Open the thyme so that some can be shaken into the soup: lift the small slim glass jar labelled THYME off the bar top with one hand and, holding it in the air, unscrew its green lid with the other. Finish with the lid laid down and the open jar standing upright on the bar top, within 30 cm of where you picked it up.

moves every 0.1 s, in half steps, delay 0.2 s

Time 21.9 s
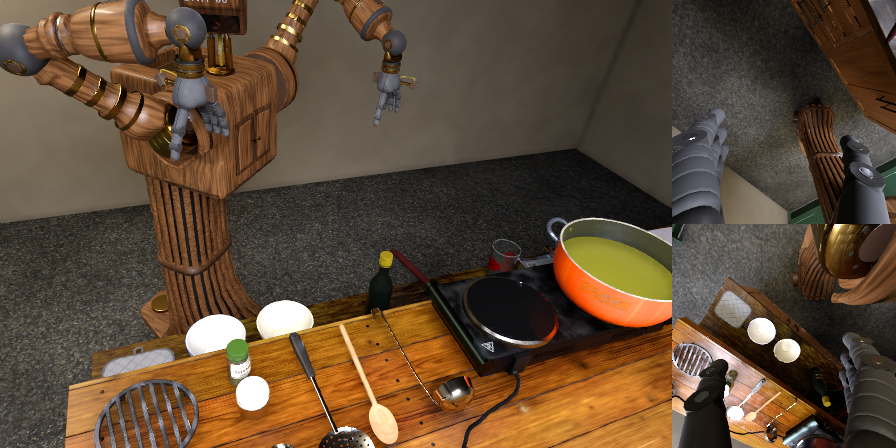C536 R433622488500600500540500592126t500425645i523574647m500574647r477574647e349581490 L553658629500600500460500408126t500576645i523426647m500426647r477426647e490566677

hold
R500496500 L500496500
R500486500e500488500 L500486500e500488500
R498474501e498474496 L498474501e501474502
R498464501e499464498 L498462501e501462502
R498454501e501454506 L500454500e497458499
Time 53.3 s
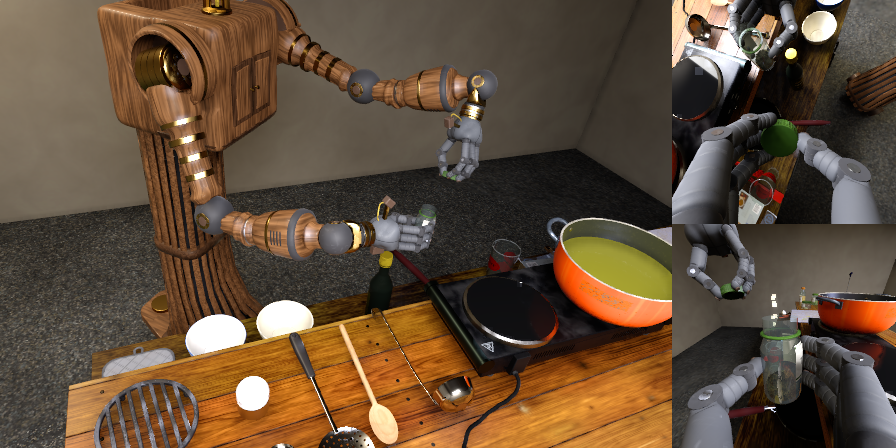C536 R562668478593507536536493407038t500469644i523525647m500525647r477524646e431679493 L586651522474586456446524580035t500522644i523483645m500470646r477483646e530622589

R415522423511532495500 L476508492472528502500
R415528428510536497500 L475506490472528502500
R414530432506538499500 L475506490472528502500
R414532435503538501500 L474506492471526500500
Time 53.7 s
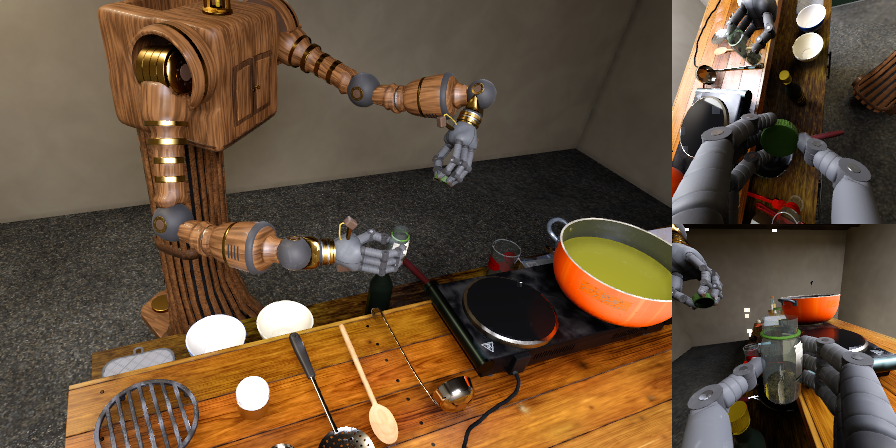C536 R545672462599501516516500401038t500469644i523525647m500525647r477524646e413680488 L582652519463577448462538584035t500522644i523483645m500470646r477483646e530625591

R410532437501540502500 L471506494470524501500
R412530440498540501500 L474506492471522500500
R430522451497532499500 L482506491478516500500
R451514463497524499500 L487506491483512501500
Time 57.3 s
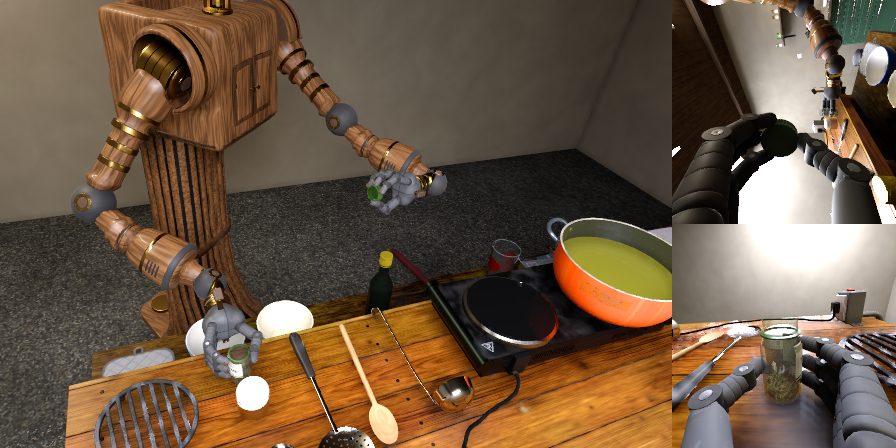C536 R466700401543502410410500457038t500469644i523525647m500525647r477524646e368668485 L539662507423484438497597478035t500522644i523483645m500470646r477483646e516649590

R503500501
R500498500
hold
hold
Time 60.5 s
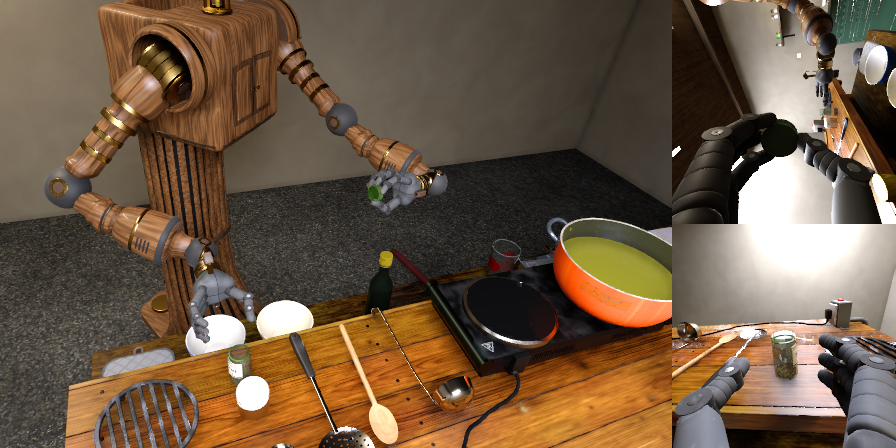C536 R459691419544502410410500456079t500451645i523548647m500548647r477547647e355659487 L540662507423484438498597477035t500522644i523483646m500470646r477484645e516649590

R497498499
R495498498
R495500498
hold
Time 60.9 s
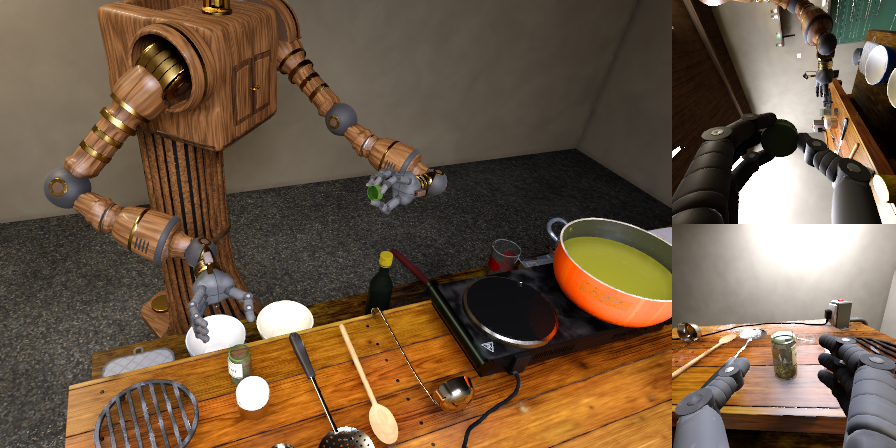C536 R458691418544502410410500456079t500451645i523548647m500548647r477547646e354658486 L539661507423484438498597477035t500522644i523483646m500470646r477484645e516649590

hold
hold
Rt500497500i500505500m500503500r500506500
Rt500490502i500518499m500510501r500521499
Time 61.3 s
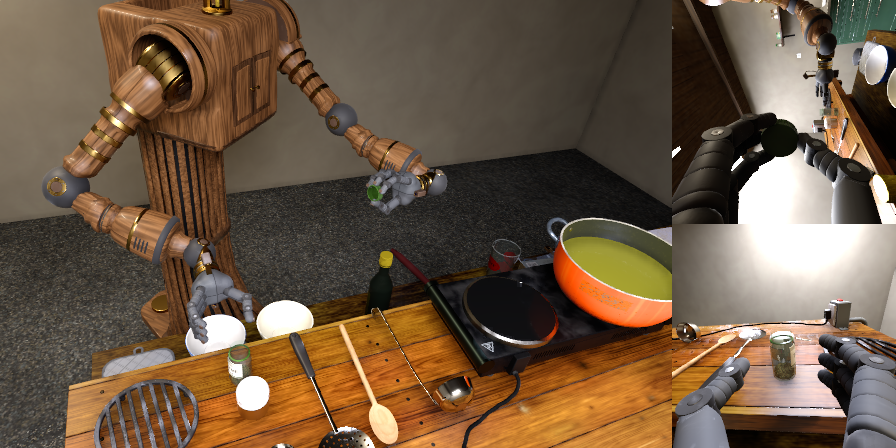C536 R458691418544502410410500456079t500451645i523548647m500548647r477547646e354658486 L539662507423484438498597477035t500522644i523483646m500470646r477484645e516649590

Rt500481502i500540492m500519501r500535494
Rt500478500i500541488m500522500r500541488
R498498501t500485499i500535484m500517498r500530488
Rt500490498i500519488m500508499r500518490 L501500497
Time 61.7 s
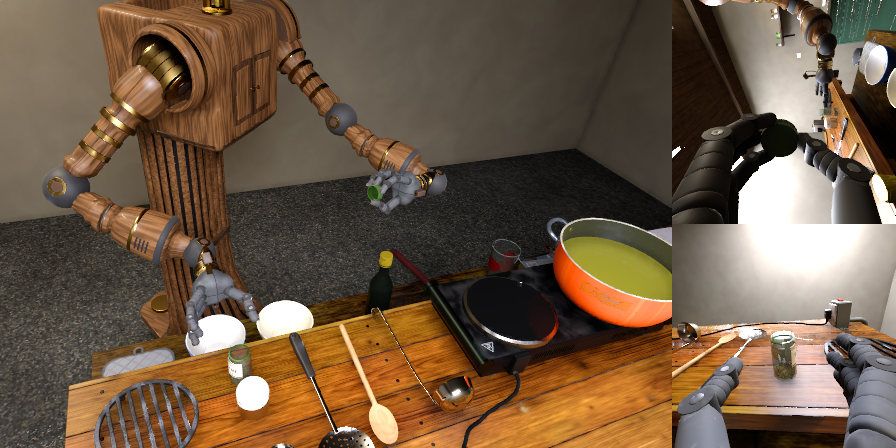C536 R458691418544502410410500456113t500435647i523582642m500566648r477580642e354658486 L539661507423484438498597477035t500522644i523483646m500470646r477484645e515649590

Ri500510492r500509493
Rm500501500r500507494
Rt500500499m500498500r500505496
R500498509504496494500t500510500m500490500
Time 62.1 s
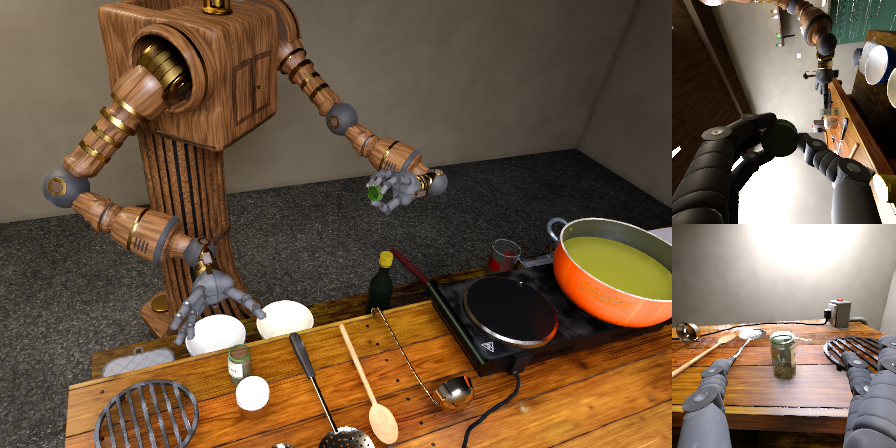C536 R458691418544502410410500456126t500425645i523601630m500574647r477599631e354658486 L540662507423484438498597477035t500522644i523483646m500470646r477484645e516648590

R505500520507492488500t500512500i500501500m500489500
R518500538516482477500t500511499m500489499 L501500502
R529498557527472465500t500508499m500490499
R538496570539464457500t500506500m500489500
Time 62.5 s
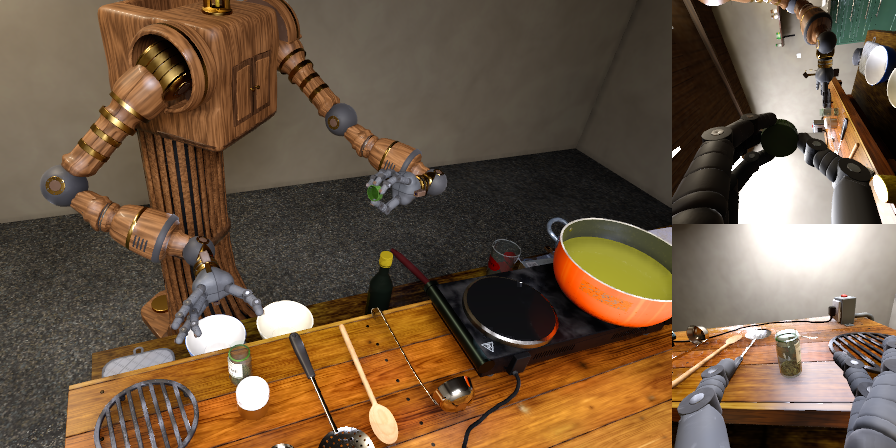C536 R460691423550503414414512450108t500436645i523603628m500562647r477602629e352657487 L540662507423484438498597477035t500522644i523483646m500470646r477484645e516649590

R549496579548458453500t500506500m500488500 L498498501
R559496582555456454500t500506500m500488500 L500500500
R567496579560456458500t500507500m500488500
R570494573565458465500t500508500m500488500 L503500501
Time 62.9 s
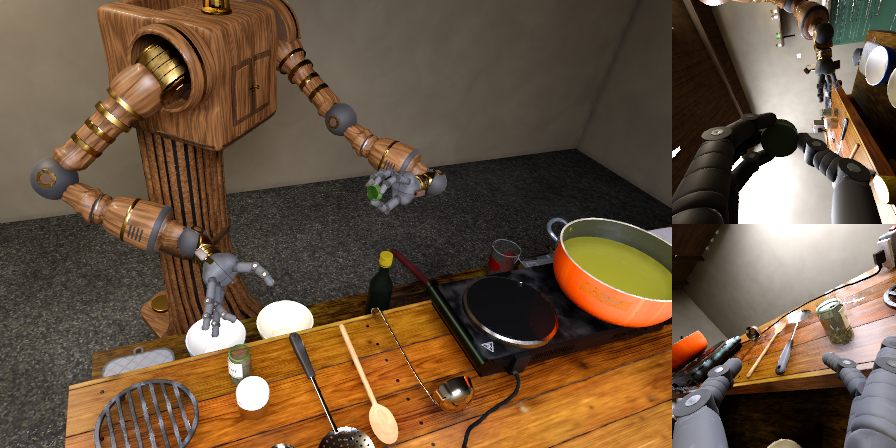C536 R471690440575508434443558442087t500443645i523603629m500548647r477602629e348653486 L539661507423484438498597477035t500522644i523483646m500470646r477484645e516649590

R571490570569458469500t500509500m500495500
R570484568570458475500t500509500m500495500
R568482563571460482500t500509500m500497500
R561480553568464490500t500509500
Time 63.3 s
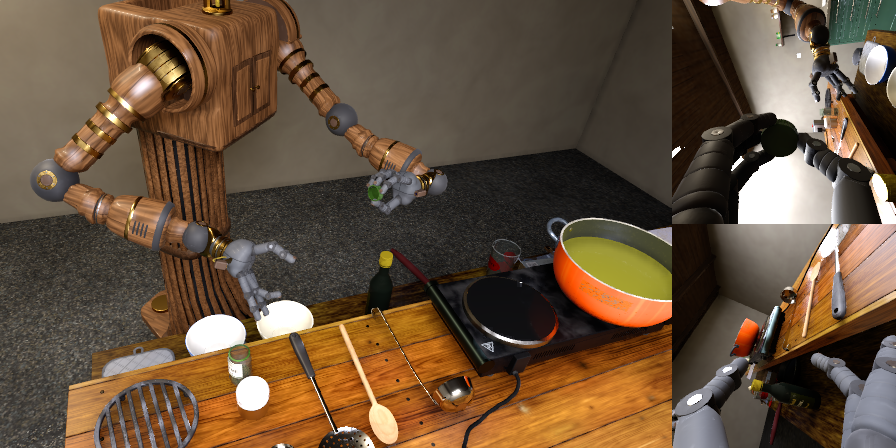C536 R485689455592513463473589464071t500450645i523603629m500539647r477602629e350653484 L540662507423484438498597477035t500522644i523483646m500470646r477484645e516649590

R554480543560468496500t500509500
R550478540555472498500t500507499i500499501m500485497r500498502
R543476535549476501500t500503500i500500499m500499500r500501500
R533476528542480504500t500502500
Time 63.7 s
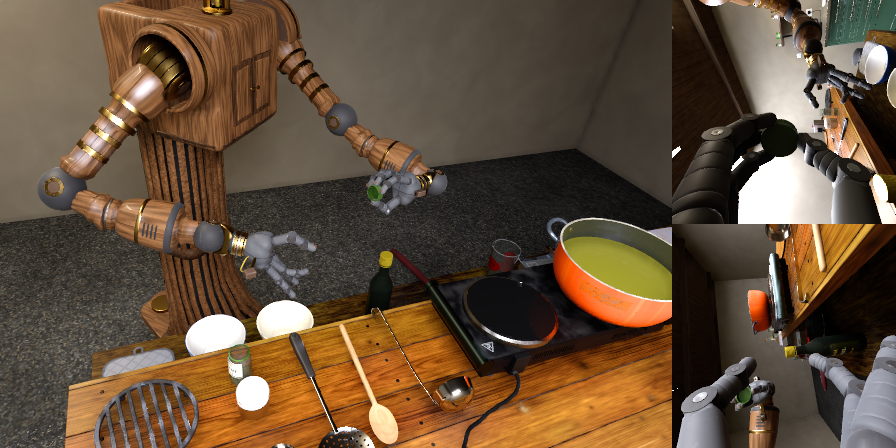C536 R498685467599516494484599507058t500460645i523603629m500536647r477602629e357654478 L540662507423484438498597477035t500522644i523483646m500470646r477484645e516649590

R529476524538484506500
R529476524538484506500i500502498
R533468531545480510500i500502498 L496498502
R538458537556476515500m500501500 L498498501
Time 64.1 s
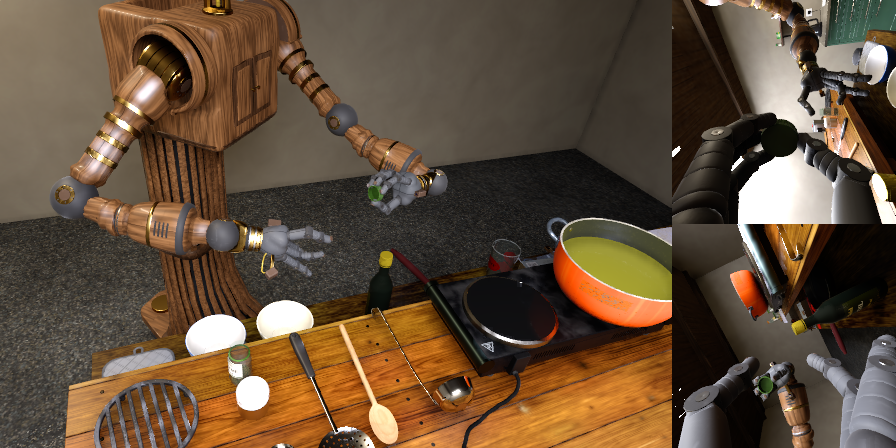C536 R507679475597517517477589539055t500462645i523599632m500535647r477602630e366659475 L540662507423484438498597477035t500522644i523483646m500470646r477484645e515649590

R545452538563476521500 L501498497
R547448542566476526500i500502498
R545444547565476529500
R543446553557478531500i500505496
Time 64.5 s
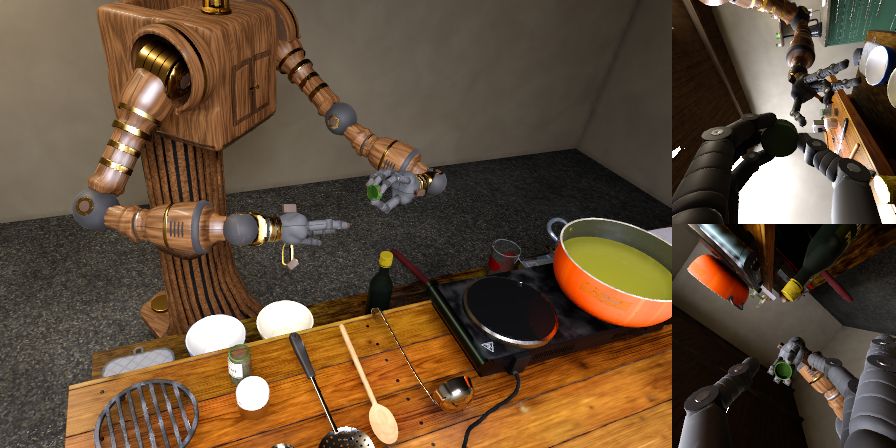C536 R516669484589517542456559568055t500463645i523598634m500536647r477601630e380666474 L539661507423484438498597477035t500522644i523483646m500470646r477484645e516648590

R543452557547480529500
R544468554533486522500
R543486548520492515500 L501500502
R538498537i500502498
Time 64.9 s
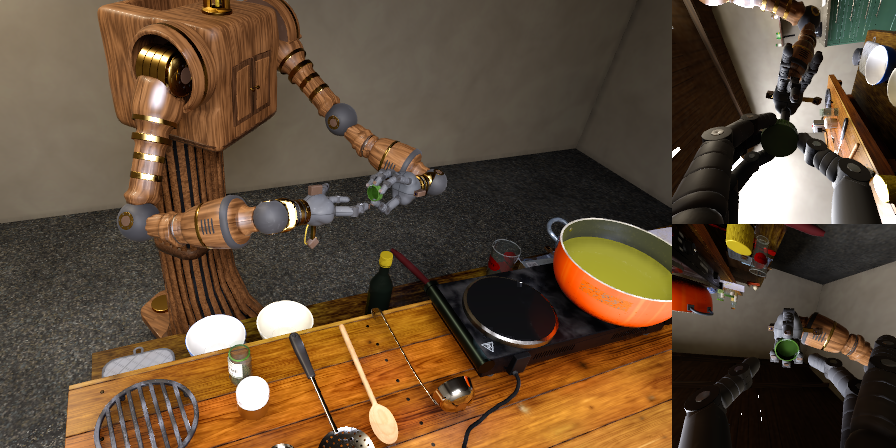C536 R525660495579516559439524575055t500463645i523600631m500536647r477601630e396674479 L539661507423484438498597477035t500522644i523483646m500470646r477484645e516649590

R531502527
R521502521500500500500
R517502516i500503498 L498498501
R514502511
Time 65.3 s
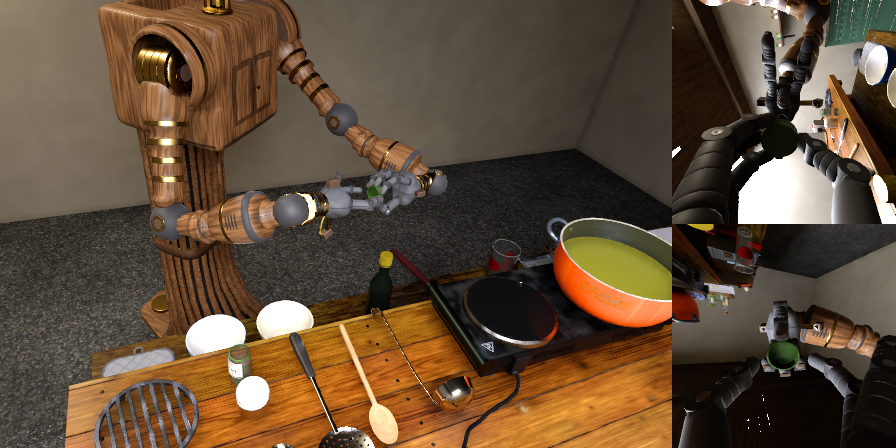C536 R533660503577516562436516575055t500463645i523601631m500536647r477601630e412682492 L539661507423484438498597477035t500522644i523483646m500470646r477484645e516649590

R510502506i500502498 L500500500
hold
hold
hold
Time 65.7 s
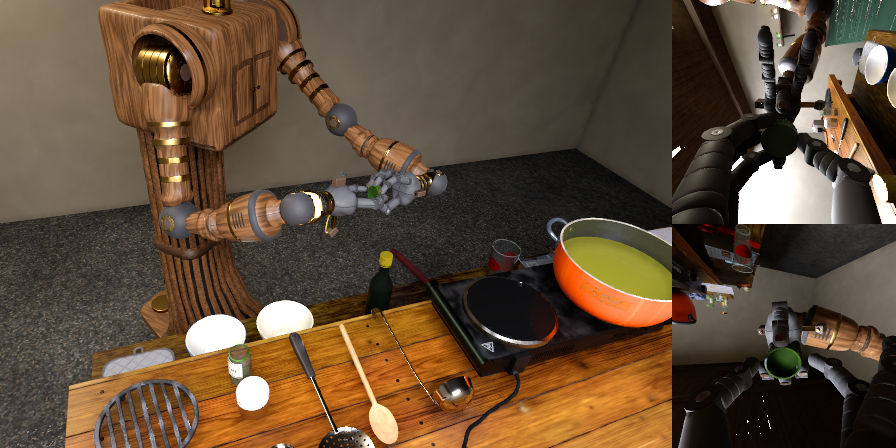C536 R536660504577516562436516575055t500463645i523603629m500536647r477601630e415683494 L540662507423484438498597477035t500522644i523483646m500470646r477484645e515649590

R496500497m500499500r500501499
R498502496t500506499i500498502m500491499r500500499
Rt500504500i500499500m500497500r500501499
Rt500511500m500490500r500502498
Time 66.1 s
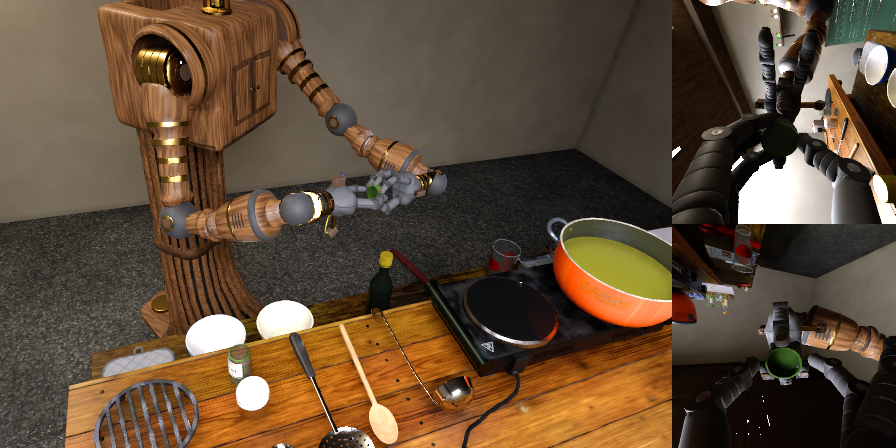C536 R535660504577516562436516575053t500463645i523603629m500534646r477601631e415682494 L539661507423484438498597477035t500522644i523483646m500470646r477484645e515649590

Rt500509499i500499501m500488498r500502498
Rt500520494i500498502m500470489r500499500
R495498503t500502500i500501500m500498500r500503497
Rt500513496i500498502m500481494r500503498 L499498503
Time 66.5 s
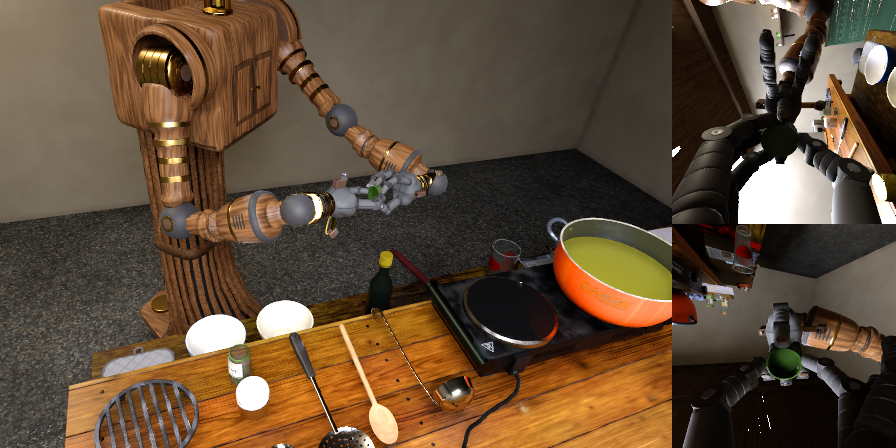C536 R536661504577516562436516575037t500471645i523602629m500526646r477599632e415682494 L540662507423484438498597477035t500522644i523483646m500470646r477483645e515649590

Rt500525491i500494505m500465485r500501499 L502500499
R503500496t500533486i500494505m500455475r500497503
Ri500494505m500456476r500494505
R498498501500498500500i500494505r500494505
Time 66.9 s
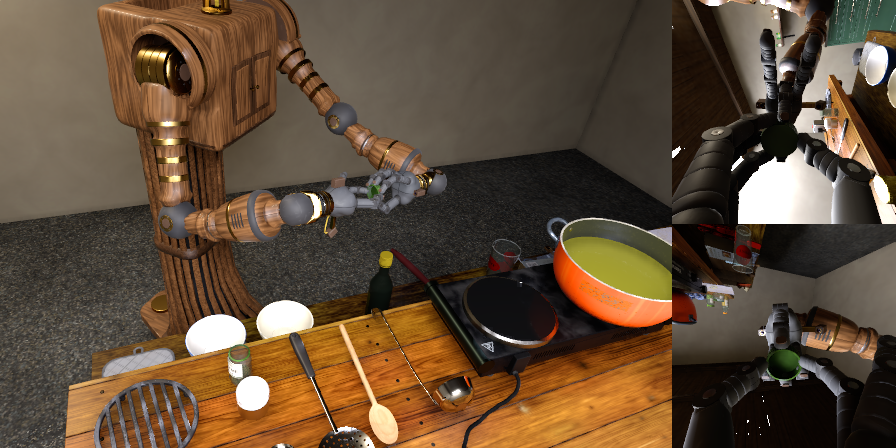C536 R535660504577516562436516575034t500473644i523597634m500525646r477598633e415682494 L539661507423484438498597477035t500522644i523483646m500470646r477483646e516648590

Rt500530488i500493505m500458478r500494504
Rt500529488m500459479r500495503
Rt500528489m500460480r500497502 Lt500480492i500508497m500518494r500508497
R498498501t500527489i500496502r500495503 L501500502t500493498i500503499m500506499r500503499
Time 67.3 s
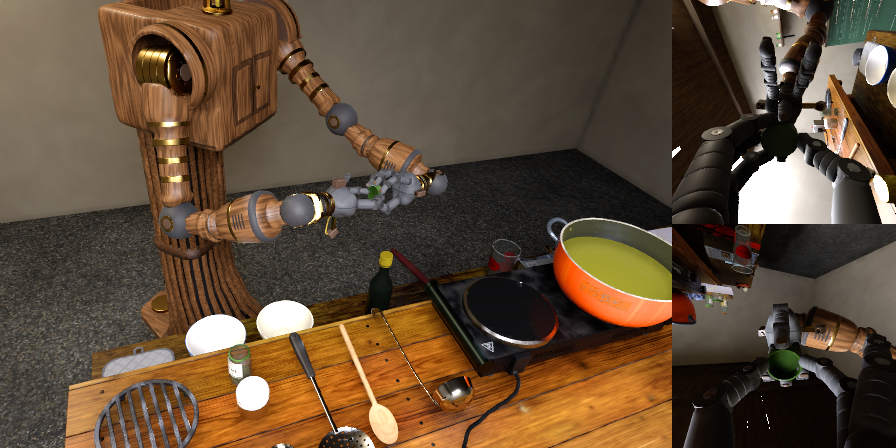C536 R535660504577516562436516575033t500474644i523590639m500525646r477590639e415682493 L539661507423484438498597477035t500522644i523483646m500470646r477483646e516649590

R498498501500500500500i500496502r500494503 Lt500501500i500499500m500499500r500499500
R499498503i500496502m500461481r500496502 L501500502t500502500i500498500m500498500r500498500
Ri500495502r500496502 L501500502t500503500i500497500m500497500r500497500
Ri500495502r500496502 Lt500504500i500496500m500497500r500496500
